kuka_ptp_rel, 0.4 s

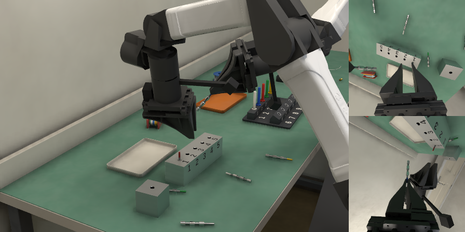R joints 52 10 124 -27 117 -9, 422 33 990, 88 40 -25, -46 84 -27, 3. L joints 17 37 70 67 75 30, 442 118 925, 3 -28 -96, -20 94 -28, 24. Camera 87 997 1354, 38 -84 -39, -91 -41 -1

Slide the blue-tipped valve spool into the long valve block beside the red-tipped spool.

R: PTP_REL {A1 -3.95, A2 11.32, A3 -21.29, A4 19.63, A5 -13.80, A6 4.69}
R: GRIP(0.0)
L: PTP_REL {A1 -2.96, A2 -2.85, A3 9.35, A4 -12.51, A5 10.61, A6 -1.29}
